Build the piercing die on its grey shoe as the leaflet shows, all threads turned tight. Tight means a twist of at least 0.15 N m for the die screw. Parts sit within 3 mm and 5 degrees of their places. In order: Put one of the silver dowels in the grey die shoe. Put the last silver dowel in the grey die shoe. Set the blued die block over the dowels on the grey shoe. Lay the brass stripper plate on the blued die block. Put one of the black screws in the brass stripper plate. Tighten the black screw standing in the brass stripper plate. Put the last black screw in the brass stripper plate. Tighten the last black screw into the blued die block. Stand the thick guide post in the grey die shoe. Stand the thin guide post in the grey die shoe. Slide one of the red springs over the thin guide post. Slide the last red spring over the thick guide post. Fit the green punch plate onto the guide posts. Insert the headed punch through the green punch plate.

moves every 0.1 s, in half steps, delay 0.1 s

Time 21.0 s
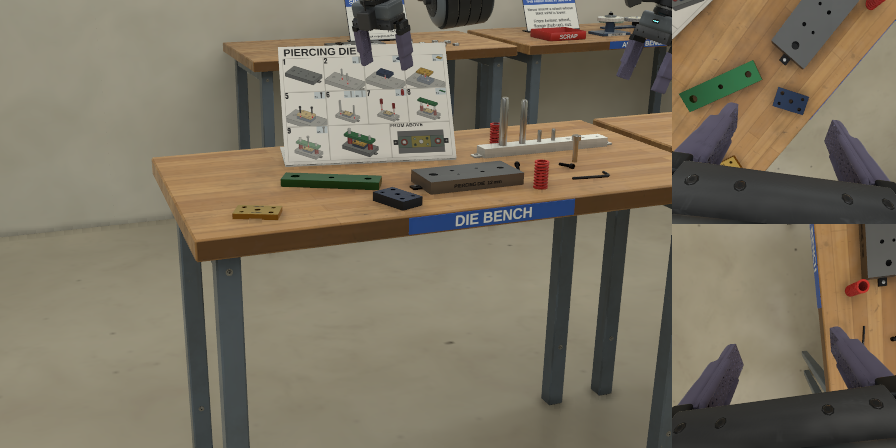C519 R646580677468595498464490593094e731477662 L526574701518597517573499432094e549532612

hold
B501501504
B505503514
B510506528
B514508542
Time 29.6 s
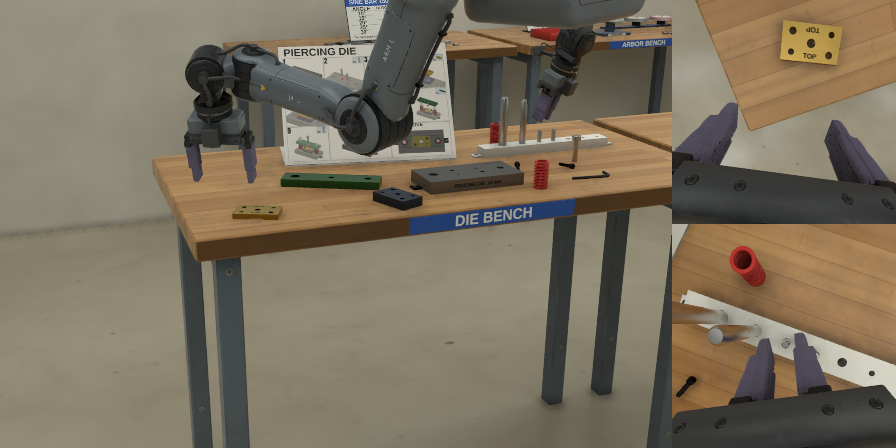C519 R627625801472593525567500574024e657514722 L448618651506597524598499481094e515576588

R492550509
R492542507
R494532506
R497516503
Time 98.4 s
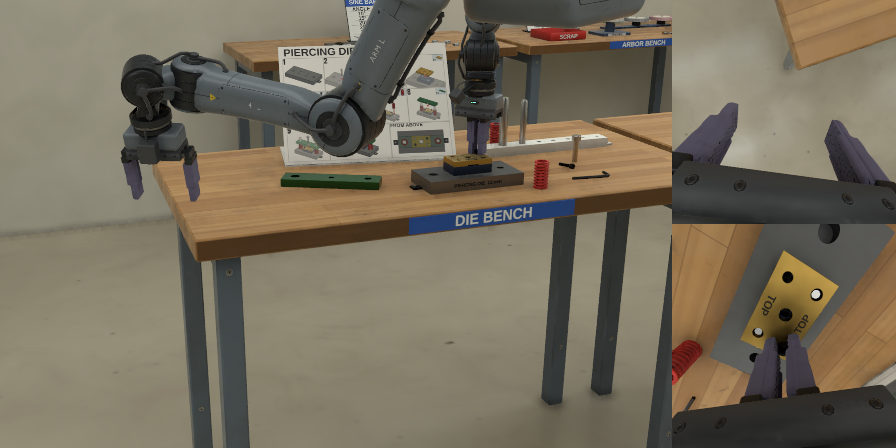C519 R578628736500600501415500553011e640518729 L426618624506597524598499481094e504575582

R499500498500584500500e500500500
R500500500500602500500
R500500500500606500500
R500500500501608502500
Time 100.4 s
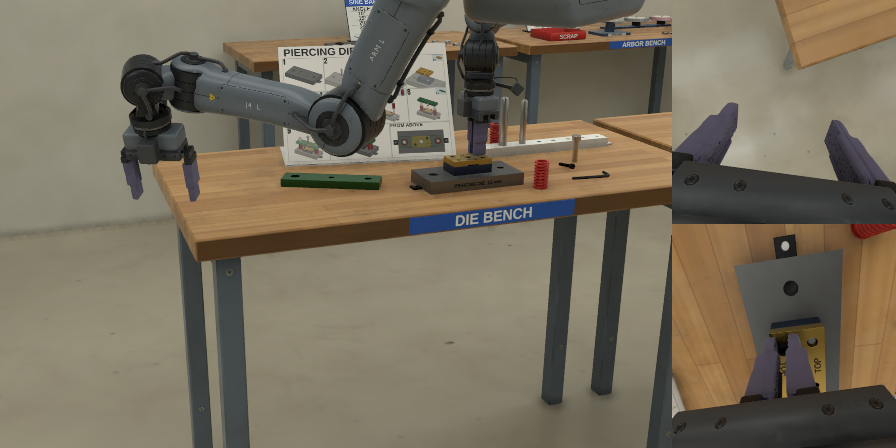C519 R578629736500600500526500403011e642524727 L425618624506597524598499481094e504575582

R503498501502608499500
R503498501500606500500e502500499
R504498499500606500500
R504498499500606500500
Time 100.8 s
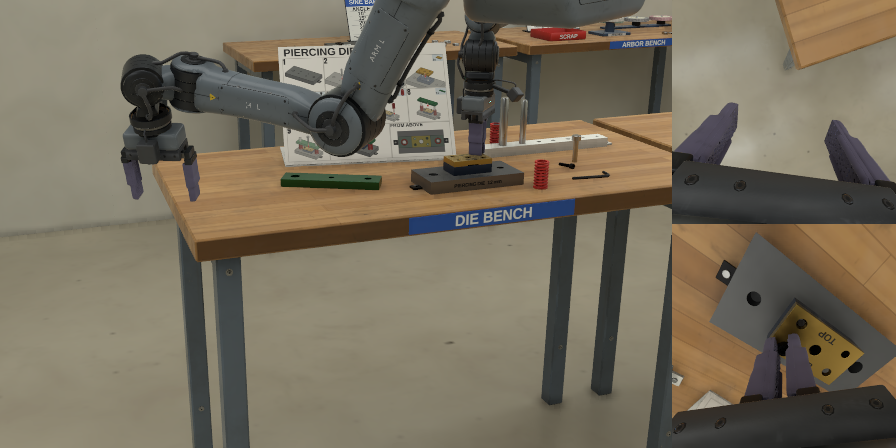C519 R578629736500600500448500415011e642525726 L425618624506597524598499481094e504575582

R502498499500608500500
R502498499500608500500
R502498499500598500510
R502498499500560500508
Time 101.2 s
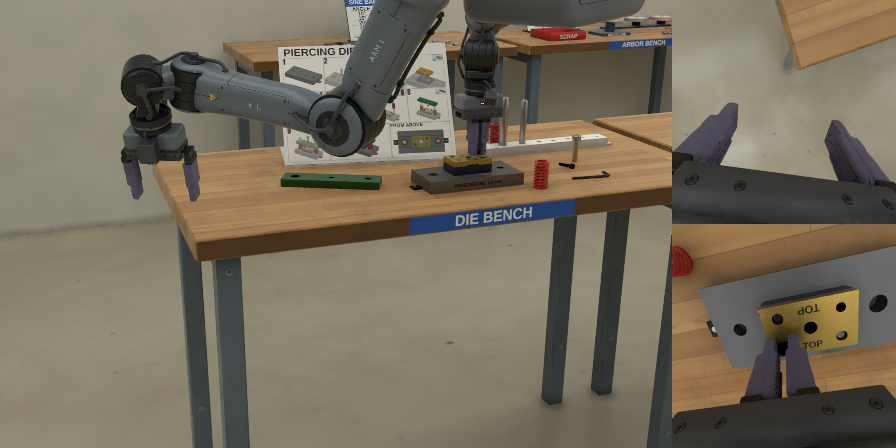C519 R578629736500600500402500479011e643527725 L426618624506597524598499481094e504575582

R502498499500522500500
hold
R499498498
hold
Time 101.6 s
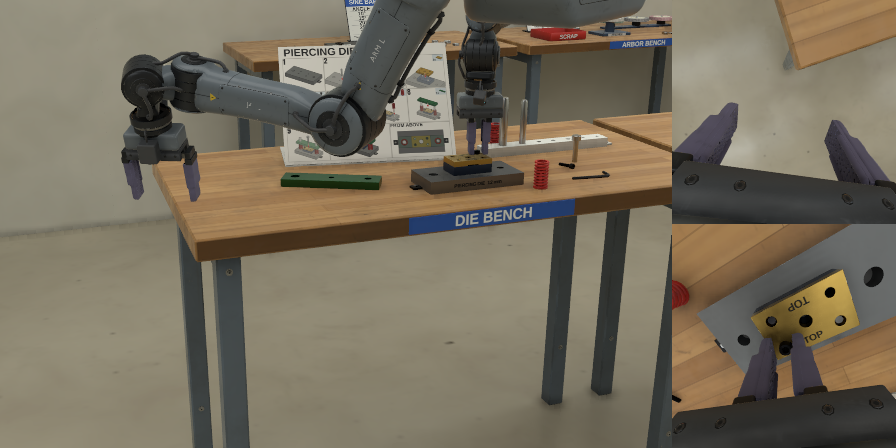C519 R579628736500600500400500497019e643527725 L426618624506597524598499481094e504575582

hold
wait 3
R500500500500454500500
R500500500500410500500e496488506
R500500500500394500500
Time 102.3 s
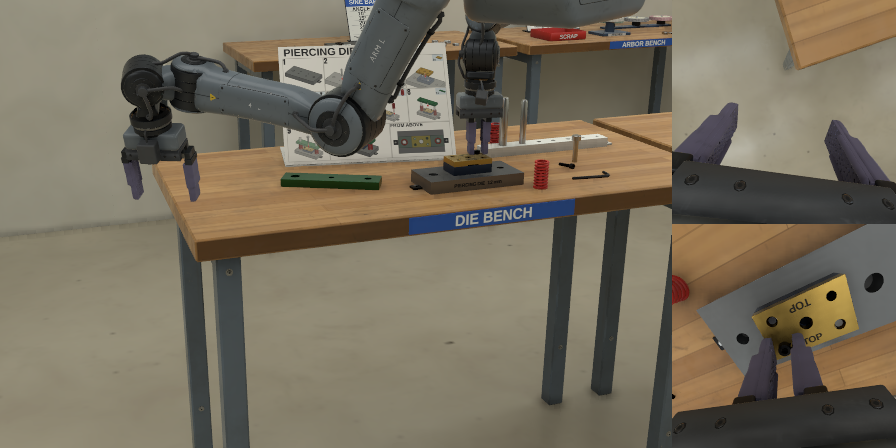C519 R578628736500600500401500483019e643527725 L426618624506597524598499481094e504575582

R501500502500394500500
R500500500499394498500
R500500500499392498500
R500500500500392500500
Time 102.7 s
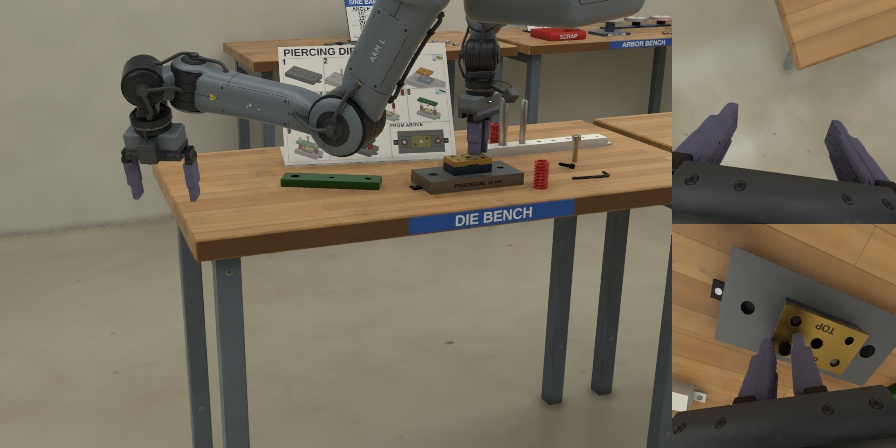C519 R578628736500600500444501417019e642525726 L426618624506597524598499481094e504575582

R500500500500394500500
R500500500500394500500
R500500500500394500500
R500500500500394500500e495492504
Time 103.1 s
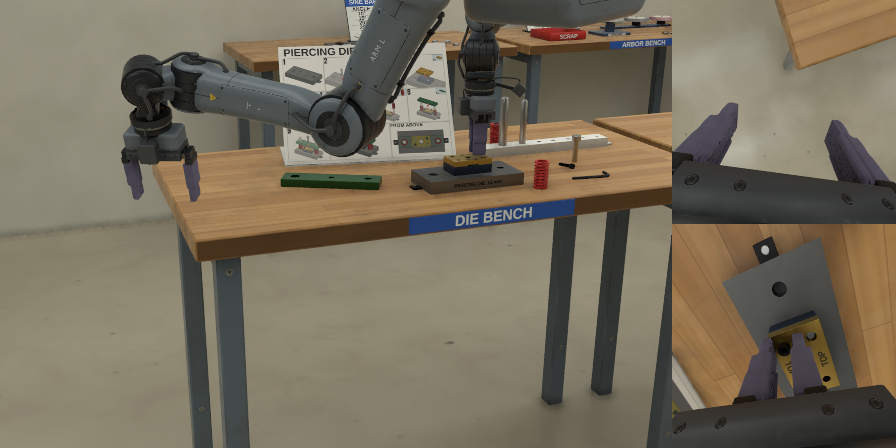C519 R578628736500600501522500402019e642524726 L426618624506597524598499481094e504575582

R500500500499392498500
R500500500500392500500
R500500500500394500500
R502500499499394498500
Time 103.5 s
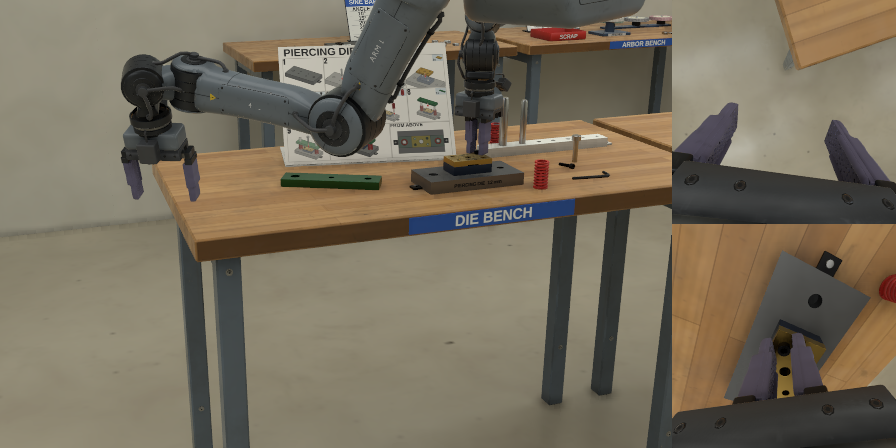C519 R578628736500600500586500449019e642523727 L425618624506597524598499481094e504575582

R500500500500392500500
R498500501500394500500e493490504
R502500499500394500500
R498498501500392500500
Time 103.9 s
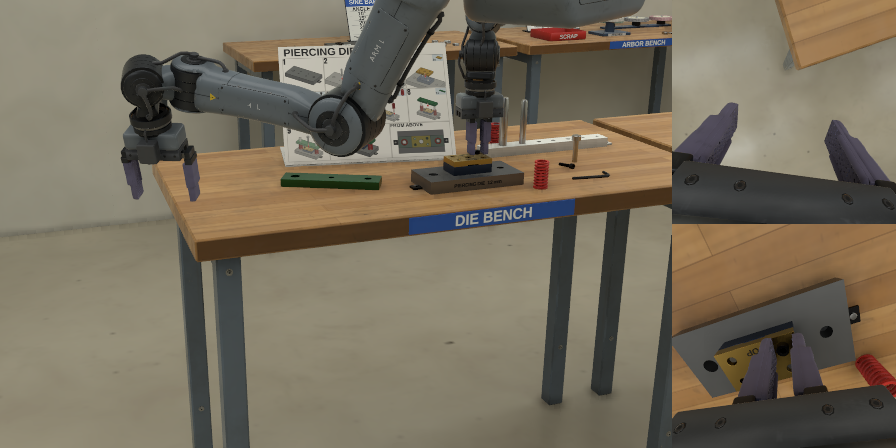C519 R579628736501600500596499527019e641521727 L426618624506597524598499481094e504574582

R502500499499392498500
R500500500499394498500
R500500500498394501500
R500500500498394501500
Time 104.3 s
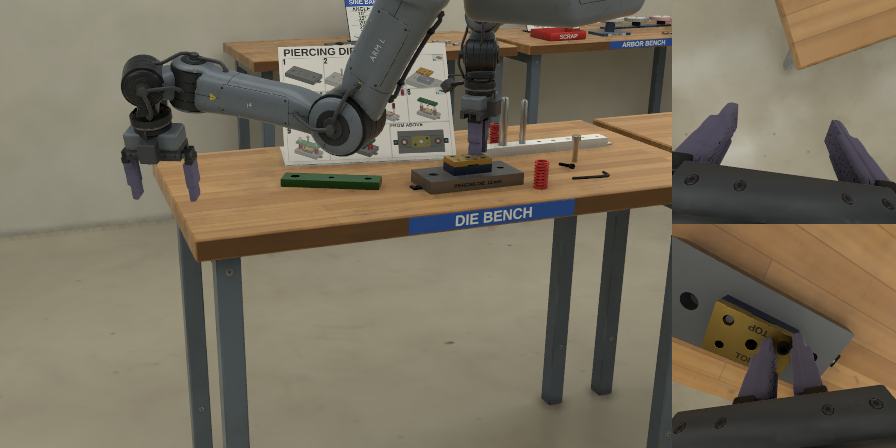C519 R578628736501600501546499589019e640520728 L426618624506597524598499481094e504574582

R500500500500394500500
R500500500500392500500
R498500501500392500500e493490504
R498500501500394500500
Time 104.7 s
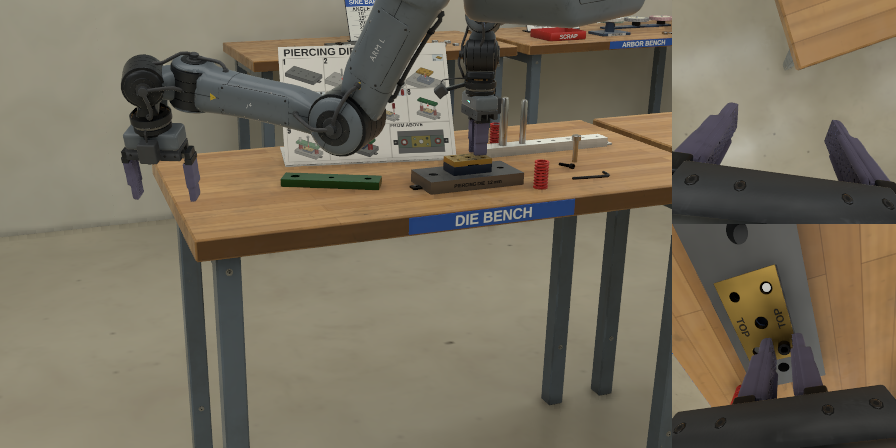C519 R579628736500600500467500594019e640519728 L426618624506597524598499481094e504574582

R500500500500400500500
R502500499500438500500
hold
hold
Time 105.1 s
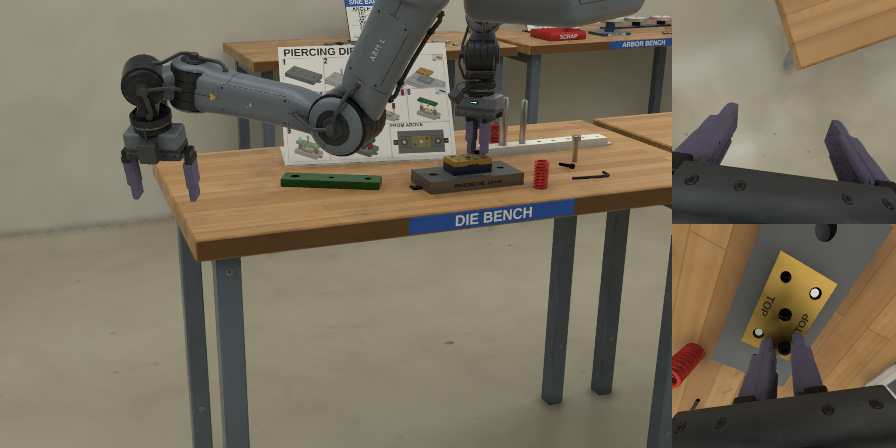C519 R578628736500600501415500553019e639518729 L426618624506597524598499481094e504574582

R499500498500500500480
hold
R500500500
hold
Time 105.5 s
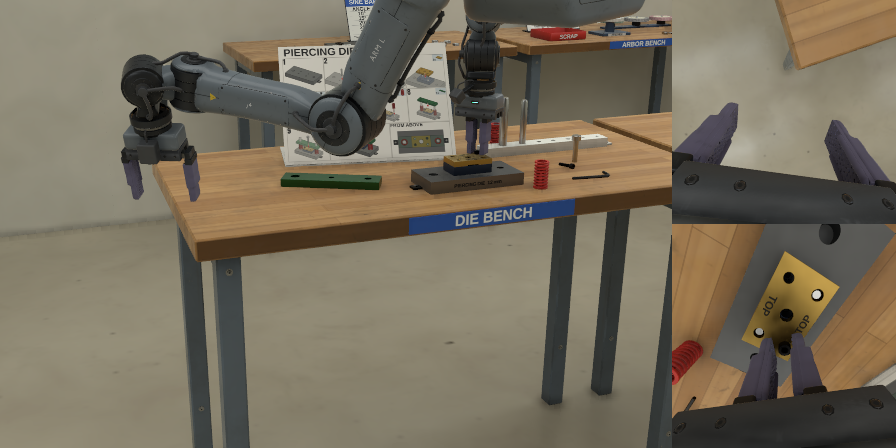C519 R578628736500600501415499552013e640518729 L426618624506597524598499481094e504574582

R502500499499508498500
R502500499499546498500
R502500499500586500500
R502500499500602500500
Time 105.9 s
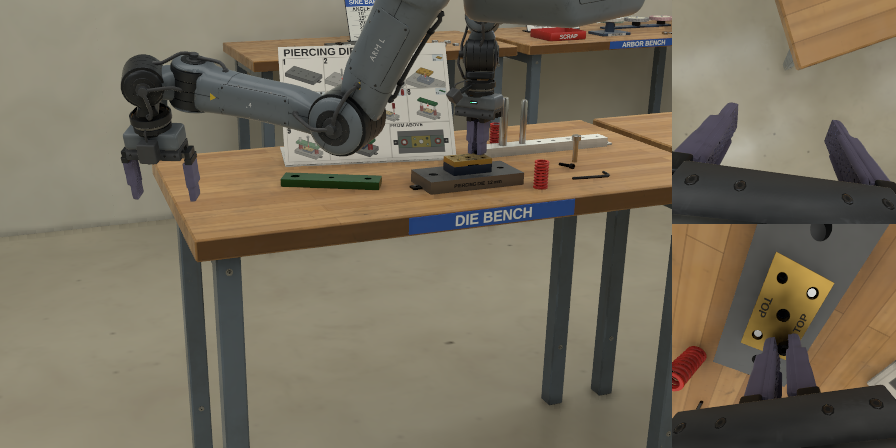C519 R578628736500600501424500564012e639518729 L426618624506597524598499481094e504574582

R502500499500606500500
R502500499500606500500
R502500499501606502500e502500499
R502500499501608502500
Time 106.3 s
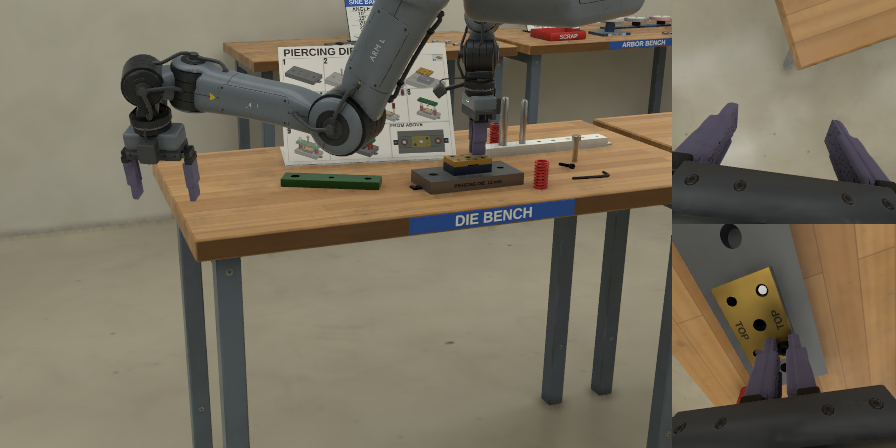C519 R578628736501600500492500600012e640520728 L425618624506597524598499481094e504574582

R502500499500608500500
R502500499500606500500
R502500499500606500500
R502500499500608500500
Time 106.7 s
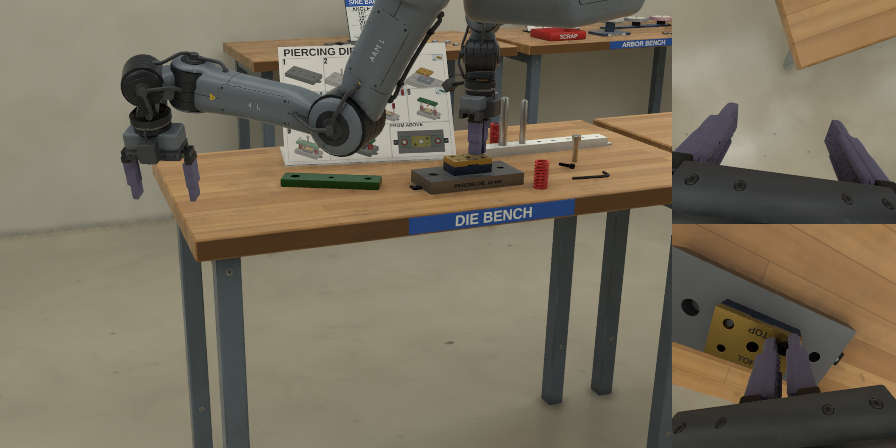C519 R578628736500600500567500574012e641521728 L425618624506597524598499481094e504575582

R502500499500608500500
R502500499500606500500
R502500499500606500500
R502500499500606500500e500500500
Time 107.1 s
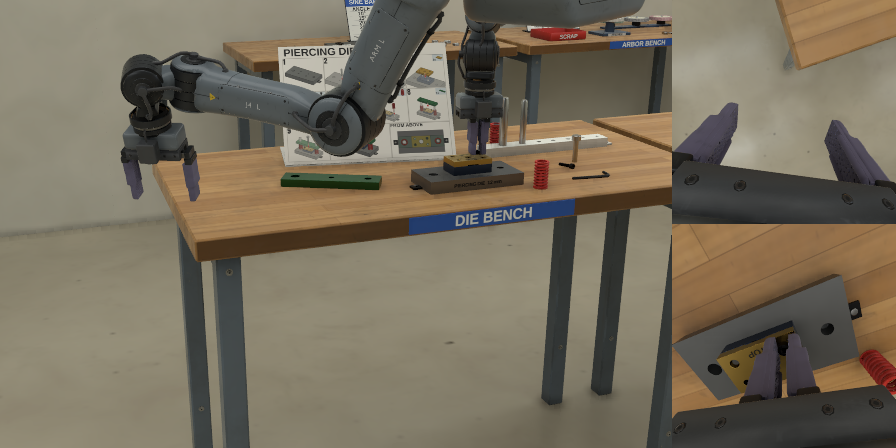C519 R578628736500600500600500502012e641522727 L425618624506597524598499481094e504575582

R502500499500608500500
R502500499500608500500
R502500499500606500500
R502498499500606500500
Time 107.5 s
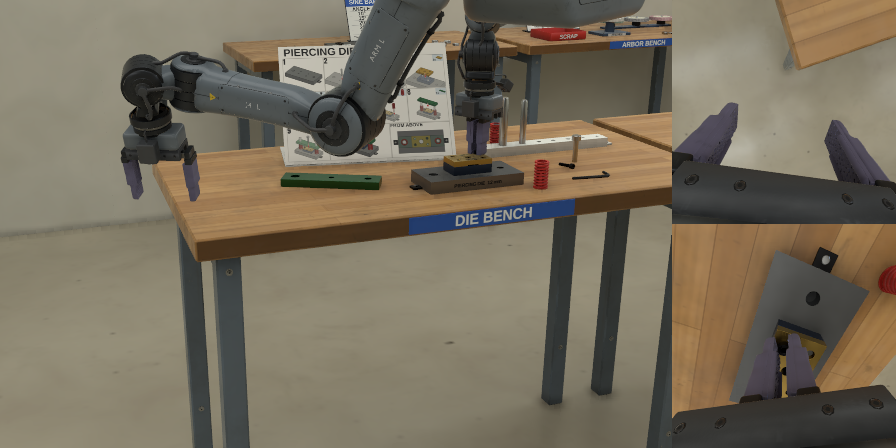C519 R578628736500600500570500428012e642523727 L425618624506597524598499481094e504575582

R502498499500606500500
R502498499500608500500
R502498499502608499500e502500499
R502498499502606499500
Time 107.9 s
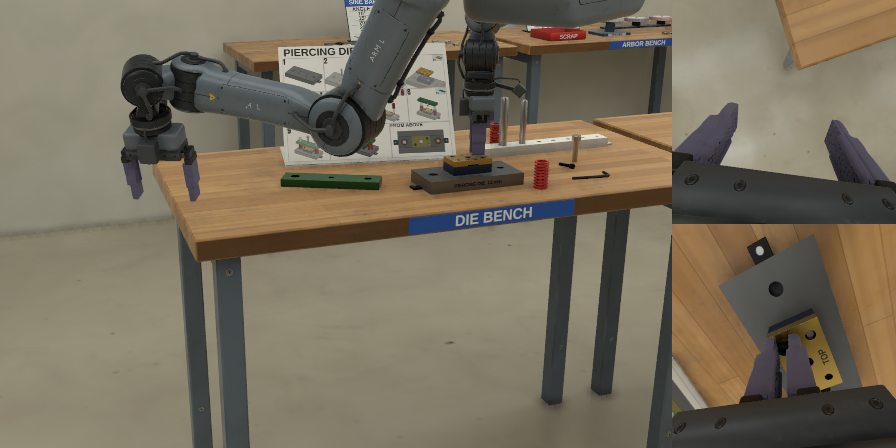C519 R578628736500600500496500400012e642525726 L425618624506597524598499481094e504575582

R502498499500606500500
R502498499500608500500
R502498499500608500500
R502498499500606500500
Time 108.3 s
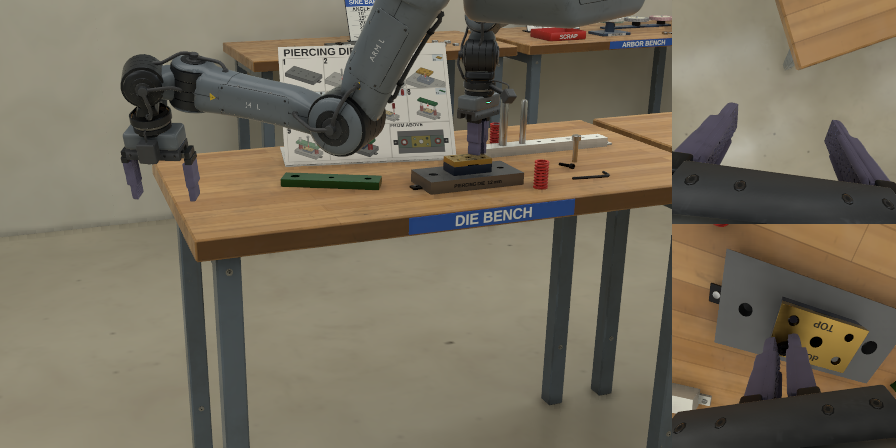C519 R578628736500600500424501435012e643526726 L425618624506597524598499481094e504575582

R502498499500598500510
R502498499500562500508
hold
hold
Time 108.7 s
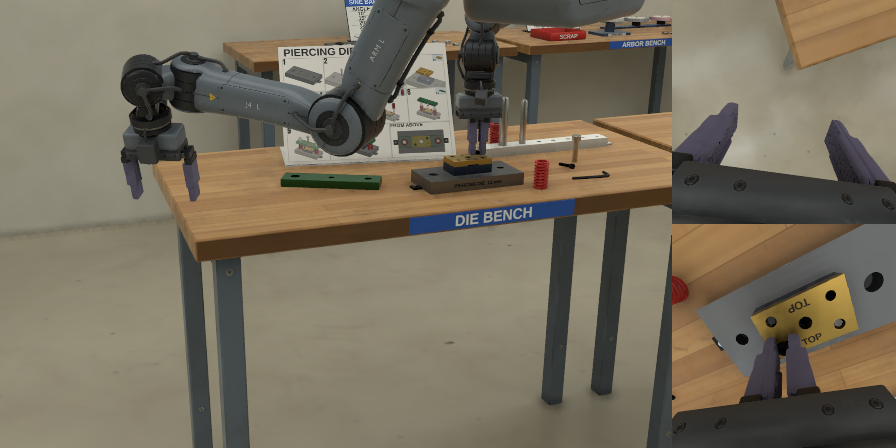C519 R578629736500600500400500496012e643527725 L425618624506597524598499481094e504574582

hold
hold
hold
hold
R498500501500456500500e498490505
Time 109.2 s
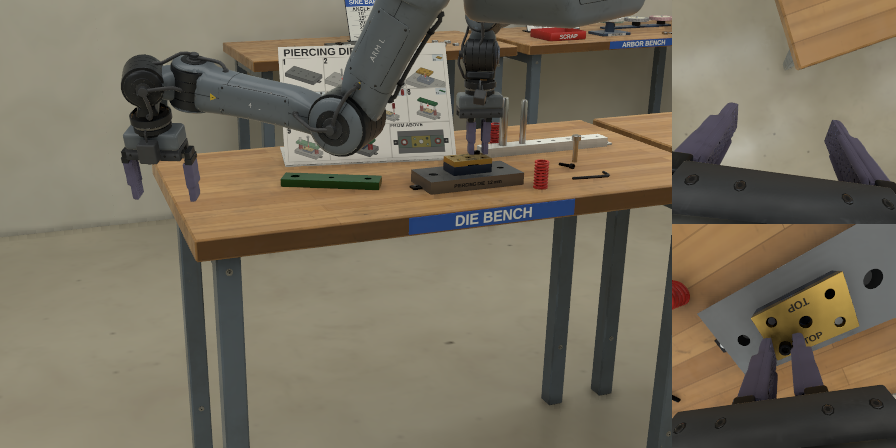C519 R579628736501600500400501496020e643527725 L426618624506597524598499481094e504574582

R498500501500410500500
R501500502500394500500
R502500499500394500500
R500500500500394500500
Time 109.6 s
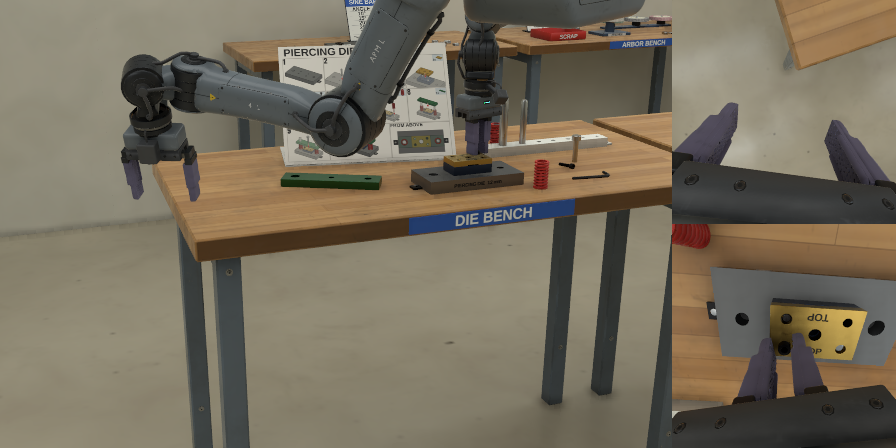C519 R578628736500600500422500438020e643526726 L426618624506597524598499481094e504575582

R500500500500394500500
R500500500500392500500
R502500499500392500500
R500500500500394500500
